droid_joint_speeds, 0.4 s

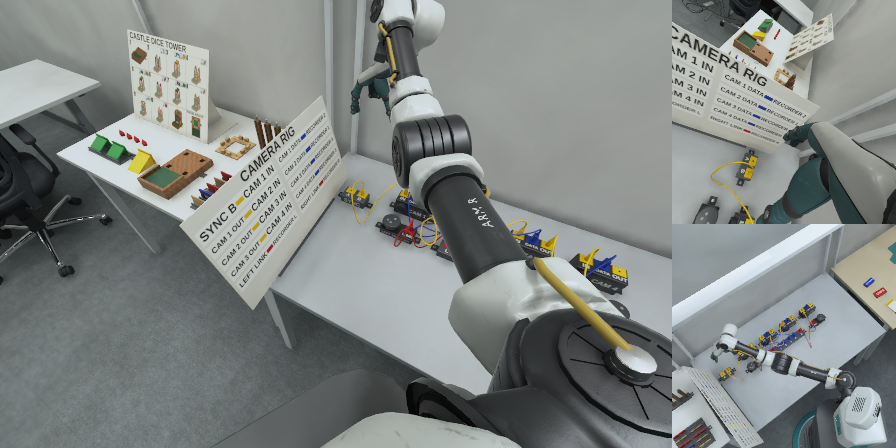R joints 74 26 38 26 -92 -38, 629 -457 1150, -14 -5 -99, 93 34 -15, 96, tips 15 -12 123, 24 106 124, 6 106 126, -10 40 66, -22 39 60. Torso joints 443. Base. Head -29 50. Camera 65 -41 1542, 56 -31 -77, -48 -88 0

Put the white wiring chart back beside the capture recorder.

[0.00, 0.01, -0.01, 0.01, 0.01, -0.01, 0.00, 0.000, 0.000, 0.000, 0.000, 0.000, 0.000, 0.000, 0.000, 0.000, 0.000, 0.000, 0.000, 0.000, 0.000, 0.000, 0.000, 0.057, 0.185, 0.490, 0.00, 0.00]
